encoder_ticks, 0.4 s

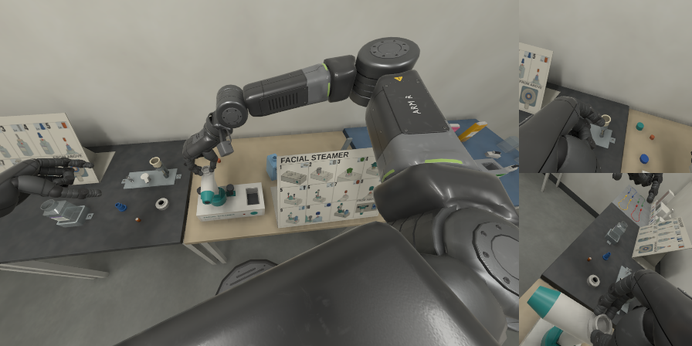R joints 99 33 -105 108 94 -40 0, 411 3 271, 0 1 -100, 28 96 1, 17, tips 15 29 124, 24 60 125, 6 63 124, -10 40 59, -21 40 54. L joints 9 84 -4 134 71 -44 82, 403 238 369, 18 -69 -70, -97 -25 0, 54, tips 16 0 125, 15 -93 126, 6 -44 74, -10 -40 66, -22 -39 59. Torso joints 369. Base. Head -23 54. Camera 58 -26 691, 53 -23 -81, -39 -92 0
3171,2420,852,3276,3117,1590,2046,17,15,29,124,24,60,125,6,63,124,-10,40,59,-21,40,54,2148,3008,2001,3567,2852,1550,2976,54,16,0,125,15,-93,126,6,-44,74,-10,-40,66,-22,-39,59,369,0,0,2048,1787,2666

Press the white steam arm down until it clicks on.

3150,2413,838,3267,3092,1601,2048,3,19,58,112,21,43,118,5,52,119,-10,40,58,-21,41,51,2159,3001,1994,3564,2854,1543,2970,54,16,1,125,15,-93,126,6,-44,74,-10,-40,65,-22,-39,59,368,0,0,2048,1787,2665
